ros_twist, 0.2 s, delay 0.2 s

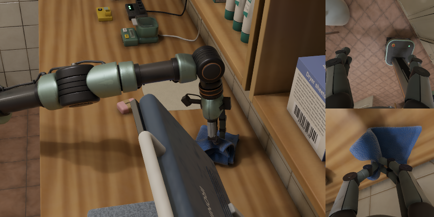R 402 -794 78, 11 -16 -98, 96 28 6, 2, tips 0 -13 145, 12 6 147, -12 6 148. L 314 326 18, 0 0 -100, 0 -100 0, 126, tips 0 75 145, 12 -74 147, -12 -74 147. Camera -523 -1192 917, 68 42 -60, 55 -84 3

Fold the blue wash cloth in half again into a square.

right_twist: {linear: {x: 0.000, y: 0.000, z: 0.000}, angular: {x: 0.00, y: 0.00, z: 0.00}}
right_gripper: {position: 0.000}
right_thumb: {thumb_x: 0.000, thumb_y: 0.000, thumb_z: 0.000}
right_index: {index_x: 0.000, index_y: 0.000, index_z: 0.000}
right_middle: {middle_x: 0.000, middle_y: 0.000, middle_z: 0.000}
left_twist: {linear: {x: 0.000, y: 0.000, z: 0.000}, angular: {x: 0.00, y: 0.00, z: 0.00}}
left_gripper: {position: 0.126}
left_thumb: {thumb_x: 0.000, thumb_y: 0.000, thumb_z: 0.000}
left_index: {index_x: 0.000, index_y: 0.000, index_z: 0.000}
left_middle: {middle_x: 0.000, middle_y: 0.000, middle_z: 0.000}
